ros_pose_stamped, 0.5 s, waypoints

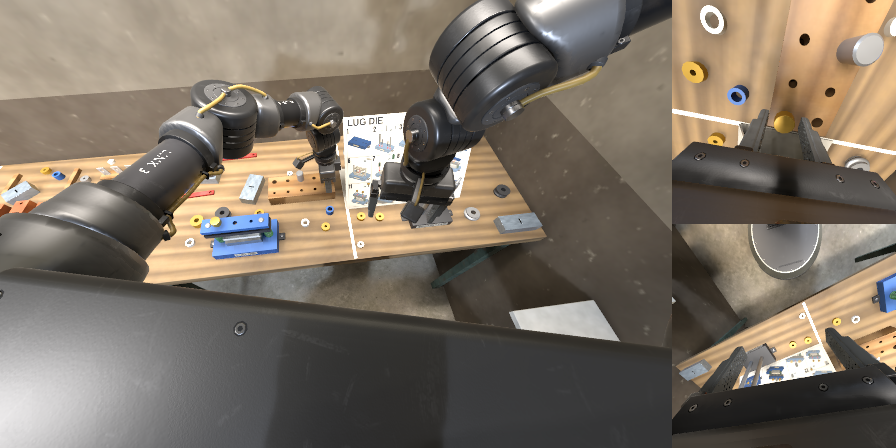R 374 -97 298, 0 0 -100, 0 100 0, 110. L 617 94 65, 1 -3 -100, 97 24 0, 42. Base. Camera 115 7 700, 48 6 -88, 12 -99 0
right_pose: {position: {x: 0.3744, y: -0.0966, z: 0.2976}, orientation: {x: 0.000, y: -1.000, z: 0.000, w: 0.000}}
right_gripper: {position: 0.1100}
left_pose: {position: {x: 0.6173, y: 0.0945, z: 0.0649}, orientation: {x: 0.618, y: 0.786, z: -0.011, w: 0.013}}
left_gripper: {position: 0.0424}
base: {forward: 0.0000, left: 0.0000, turn_left: 0.000}

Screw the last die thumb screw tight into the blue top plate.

right_pose: {position: {x: 0.3744, y: -0.0958, z: 0.2978}, orientation: {x: 0.000, y: -1.000, z: 0.000, w: 0.000}}
left_pose: {position: {x: 0.6177, y: 0.0950, z: 0.0646}, orientation: {x: 0.618, y: 0.786, z: -0.011, w: 0.013}}
left_gripper: {position: 0.0005}
base: {forward: -0.0002, left: 0.0000, turn_left: 0.000}
